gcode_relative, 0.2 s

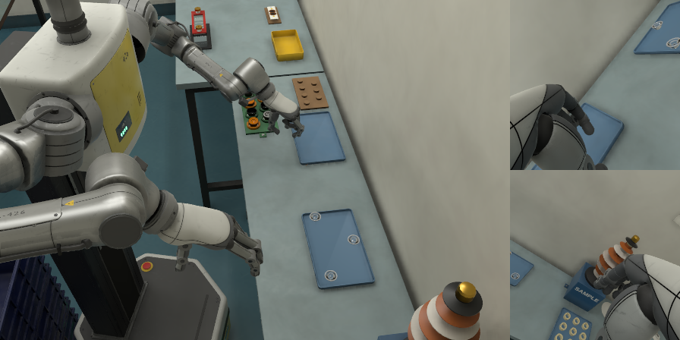R 419 -376 1241, 5 1 -100, 98 18 5, 104, tips 9 -10 133, 25 112 135, 7 113 135, -11 113 131. L 452 354 883, 5 0 -100, -98 18 -5, 25, tips 15 -22 122, 17 -79 124, 7 -47 80, -11 -44 71. Base. Camera 577 -823 1920, -14 69 -71, 99 16 -3

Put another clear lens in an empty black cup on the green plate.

T2 G91 G1 X27.2 Y-40.0 Z-0.3 A0.2 B0.0 C-5.2 S25.5
